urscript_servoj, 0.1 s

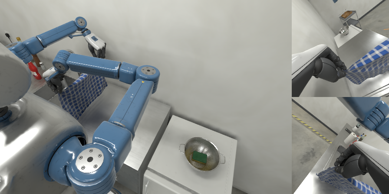R joints 85 -3 -87 105 72 -59 21, 419 359 427, 1 1 -100, 0 100 1, 0, tips 26 56 177, 37 74 179, 10 66 177, -14 61 80, -31 60 72. L joints 78 48 -69 68 113 -85 -71, 810 355 423, -1 -1 -100, 0 100 -1, 0, tips 22 -51 178, 36 -69 178, 12 -71 179, -14 -61 79, -31 -59 72. Torso joints 636. Camera -10 -437 1149, 63 29 -72, 45 -89 3
servoj([1.4793, -0.0594, -1.5170, 1.8402, 1.2606, -1.0384, 0.3752]) # right
rq_move(255) # right
set_thumb([0.026, 0.056, 0.177]) # right
set_index([0.037, 0.074, 0.179]) # right
set_middle([0.010, 0.066, 0.177]) # right
set_ring([-0.014, 0.061, 0.080]) # right
set_little([-0.031, 0.060, 0.072]) # right
servoj([1.3545, 0.8322, -1.2054, 1.1876, 1.9783, -1.4877, -1.2357]) # left
rq_move(255) # left
set_thumb([0.022, -0.051, 0.178]) # left
set_index([0.036, -0.069, 0.178]) # left
set_middle([0.012, -0.071, 0.179]) # left
set_ring([-0.014, -0.061, 0.079]) # left
set_little([-0.031, -0.059, 0.072]) # left
set_torso([0.636])

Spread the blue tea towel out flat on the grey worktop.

servoj([1.4786, -0.0362, -1.5142, 1.8658, 1.2611, -1.0408, 0.3773]) # right
set_thumb([0.025, 0.090, 0.162]) # right
set_index([0.029, 0.056, 0.171]) # right
set_middle([0.007, 0.054, 0.169]) # right
servoj([1.3535, 0.8253, -1.2044, 1.2004, 1.9730, -1.4796, -1.2180]) # left
set_thumb([0.025, -0.090, 0.162]) # left
set_index([0.028, -0.054, 0.171]) # left
set_middle([0.007, -0.055, 0.169]) # left
set_ring([-0.014, -0.062, 0.079]) # left
set_little([-0.030, -0.059, 0.072]) # left
